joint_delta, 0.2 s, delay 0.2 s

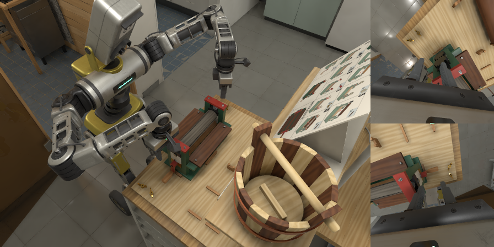R joints 107 33 -85 100 -73 102 -109, 417 -112 1107, 0 0 -100, -3 -100 0, 41. L joints 124 57 -106 107 -69 98 -91, 402 259 1106, 0 1 -100, 64 -76 0, 41. Torso joints 420. Base. Camera 819 -457 1932, -41 47 -79, 77 64 -2

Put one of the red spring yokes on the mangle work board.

R517389509413512509489500 L472403557460525506216500 B500500500
